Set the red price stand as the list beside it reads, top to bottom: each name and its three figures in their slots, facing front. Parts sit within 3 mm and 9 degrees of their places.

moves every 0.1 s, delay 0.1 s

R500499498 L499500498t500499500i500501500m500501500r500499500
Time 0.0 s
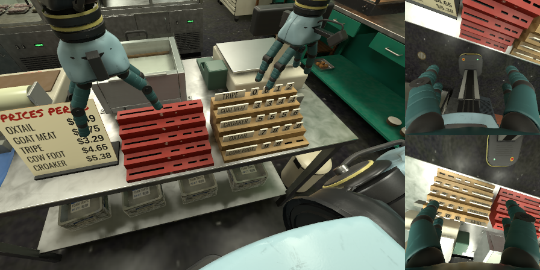C551 R556565356500600500412500452112t519434631i519566631m481566631r481434631e604519297 L466558316500600500588500548112t519566631i519434631m481434631r481566631e417515258 E470551

L497500497501495500500t500488500i500512500m500512500r500488500
L493501494502487499500
L488502491503480499500t500489500i500511500m500511500r500489500
R499499498 L484503489503477499500t500489500i500511500m500511500r500489500
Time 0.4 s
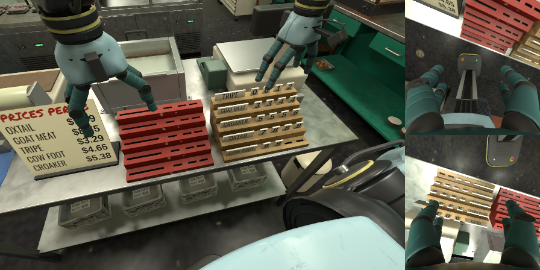C551 R557565356500600500412500452112t519434631i519566631m481566631r481434631e604519296 L465558315500600501584499555096t519555631i519444631m481444631r481556631e416515257 E470551

L480504486503475499500t500489500i500511500m500511500r500489500
L477505485504475499500t500489500i500511500m500511500r500489500
L475505483504474499500t500489500i500511500m500511500r500489500
L473505482504475499500t500489500i500511500m500511500r500489500
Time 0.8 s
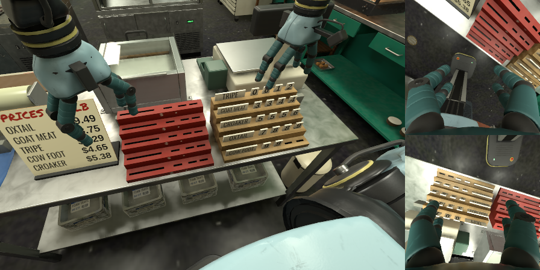C551 R556565356500600500412500452112t519434631i519566631m481566631r481434631e604519297 L458560311500600506563495577069t519542631i519456631m481456631r481544631e408514250 E470551

L471506481503474499500t500489500i500511500m500511500r500489500
L469507480503475499500t500488500i500511500m500511500r500489500
L468507480503475499500t500488500i500512500m500512500r500488500e480500470
L467507479503475499500t500487500i500512500m500512500r500488500
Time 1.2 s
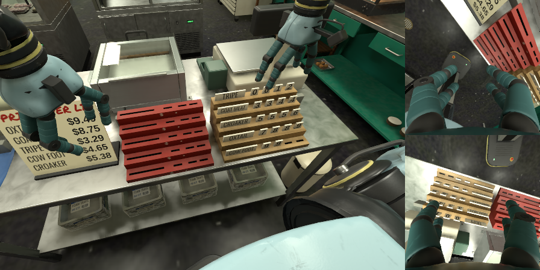C551 R557565356500600500412500452112t519434631i519566631m481566631r481434631e604519297 L448562306500599510539491592043t519528632i519469632m481469632r481531632e400514241 E470551

L467507479503474499500t500487499i500513499m500513499r500487499
L468507479503474499500i500513499m500513499r500487499
L468507480503474499500t500494500i500511500m500511500r500489500
L469506480503475499500t500497500i500505500m500505500r500495500
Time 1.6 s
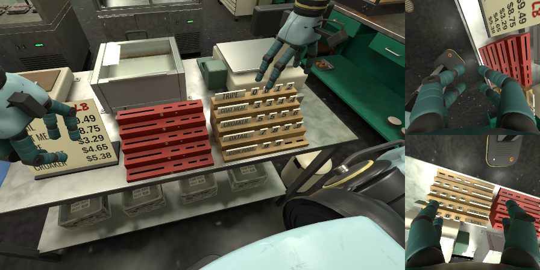C551 R557565356500600500412500452112t519434631i519566631m481566631r481434631e604519297 L438564300498599514511486598016t519515631i519483631m481483631r481517631e394515231 E470551

L471506481503475499500t500500501i500502500m500502500r500498500
L472506482503474499500t500494498i500508497m500508497r500492497
L475506483503474499500t500499499i500502499m500502499r500498499
L477505485503474499500t500494498i500508497m500508497r500492497
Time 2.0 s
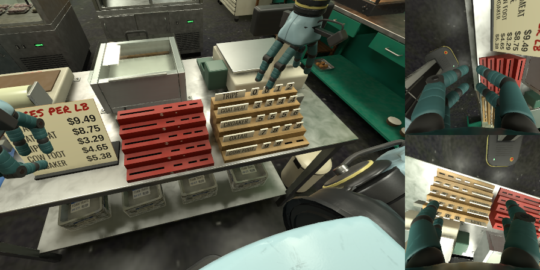C551 R557565356500600500412500452112t519434631i519566631m481566631r481434631e604519297 L429566296495599516487483598008t519512631i519487630m481487630r481513630e391517224 E470551

L480504487503475499500t500502501i500498501m500498501r500502501e496502481
L483503489503475500500
L488502492503480500500r500503502
L494501495502487500500i500498501m500498501
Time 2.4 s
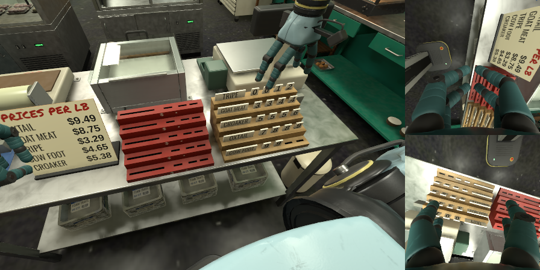C551 R557564356500600500412500452112t519434631i519566631m481566631r481434631e604519297 L423568292491598518458480588009t519513631i519488630m481488630r481512630e389519216 E470551

hold
L499500498
hold
hold
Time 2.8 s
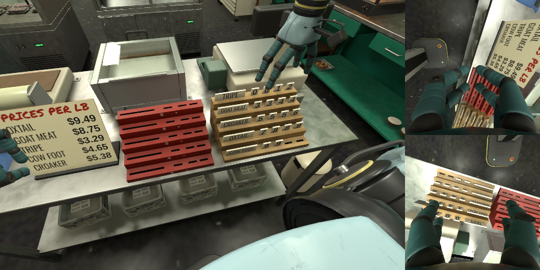C551 R557565356500600500412500452112t519434631i519566631m481566631r481434631e604519297 L422568292490598518453479586010t519513631i519487631m481487631r481513631e388519215 E470551

hold
hold
hold
L500499497
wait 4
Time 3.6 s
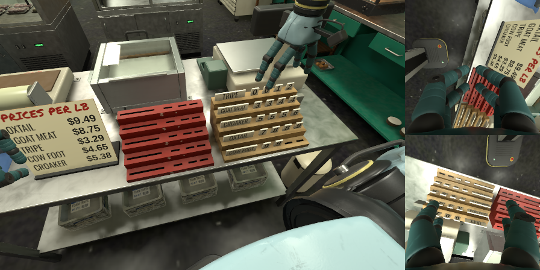C551 R557565356500600500412500452112t519434631i519566631m481566631r481434631e604519297 L422568291490598519453479586010t519513631i519487631m481487631r481513631e388519215 E470551

hold
B501496498
B501488495
B502480492
B503472489
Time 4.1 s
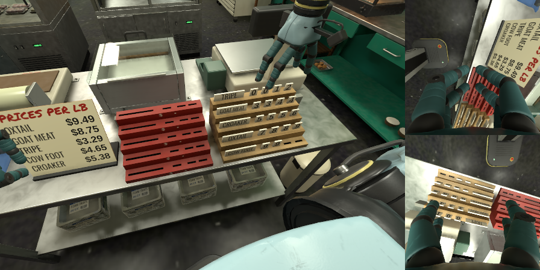C551 R557564356500600500412500452112t519434631i519566631m481566631r481434631e606519298 L422568292491598519453479586010t519513631i519487631m481487631r481513631e390519216 E470551

B504465486
B504459484
B504453481
B505448479
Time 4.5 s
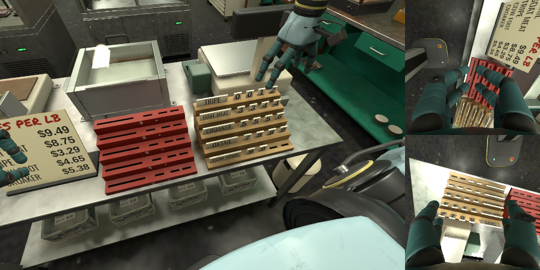C551 R557565356500600500412500452112t519434631i519566631m481566631r481434631e608519298 L422568291490598518453479586010t519513631i519487631m481487631r481513631e391519218 E470551

B505443477
B506440476
B506438475
B506436475
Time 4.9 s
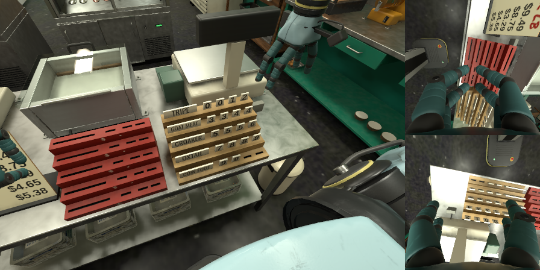C551 R557564356500600500412500452112t519434631i519566631m481566631r481434631e605519297 L422568291490598519453479586010t519513631i519487631m481487631r481513631e389519215 E470551

B505436474
B506437474
B506438475
B506441477
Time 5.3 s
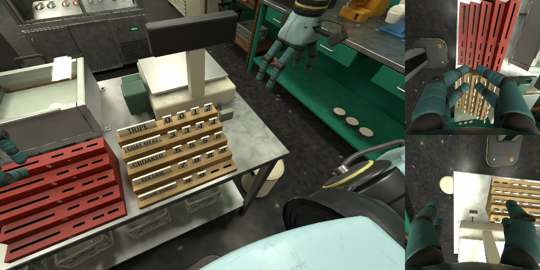C551 R557565356500600500412500452112t519434631i519566631m481566631r481434631e608519298 L422568291490598518453479586010t519513631i519487631m481487631r481513631e391519218 E470551

B505445478
B505450480
B504455482
B504461484
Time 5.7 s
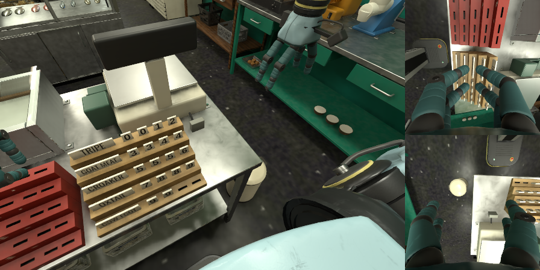C551 R556565356500600500412500452112t519434631i519566631m481566631r481434631e604519296 L422568291490598518453479586010t519513631i519487631m481487631r481513631e388519214 E470551

B503468487
B503475490
B502483493
B501491496
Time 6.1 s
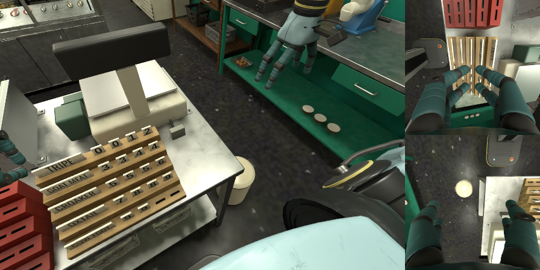C551 R556565356500600500412500452112t519434631i519566631m481566631r481434631e604519297 L421568291490598518453479586010t519513631i519487631m481487631r481513631e388519215 E470551

hold
hold
hold
hold
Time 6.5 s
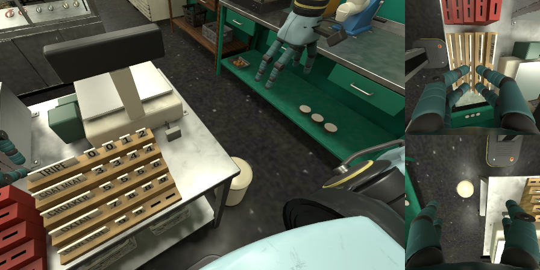C551 R556564356500600500412500452112t519434631i519566631m481566631r481434631e604519297 L421568291490598518453479586010t519513631i519487631m481487631r481513631e388519215 E470551

hold
E502500
E516500
E542500
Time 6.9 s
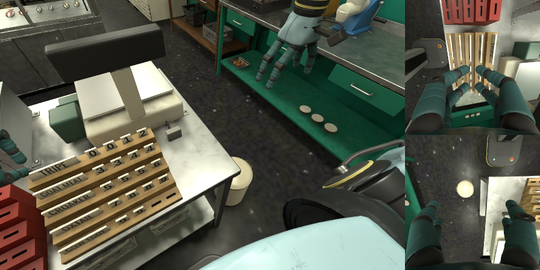C551 R557565356500600500412500452112t519434631i519566631m481566631r481434631e604519296 L422568292490598518453479586010t519513631i519487631m481487631r481513631e388519215 E470551

E575499
E606499
E631498
E646498
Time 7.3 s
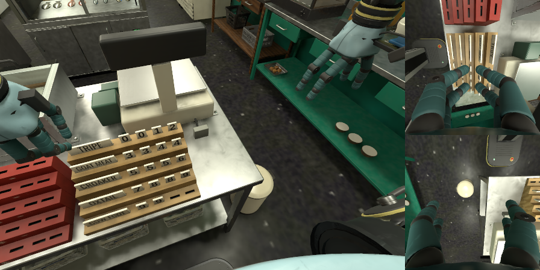C551 R586565338500600500403500476112t519434631i519566631m481566631r481434631e617519269 L439568310495598520477479595010t519513631i519487631m481487631r481513631e387519245 E485551

E649498
E640499
E620499
E589499
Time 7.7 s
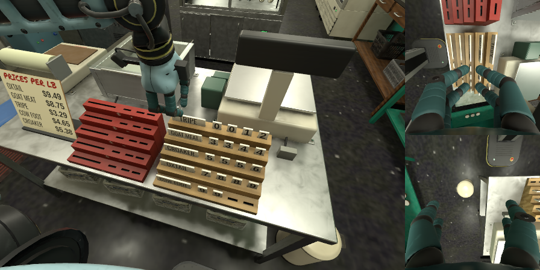C550 R633565261500600500410500543112t519434631i519566631m481566631r481434631e613519188 L502568333509598519542479588010t519513631i519487631m481487631r481513631e421519316 E525550

E554500
hold
hold
hold
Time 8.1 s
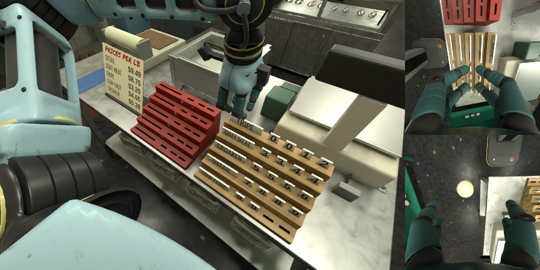C550 R636565229500600500423500564112t519434631i519566631m481566631r481434631e598519162 L526568330514598516563479575010t519513631i519487631m481487631r481513631e443519333 E539550

hold
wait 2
L498505500
L496513500
L495526500
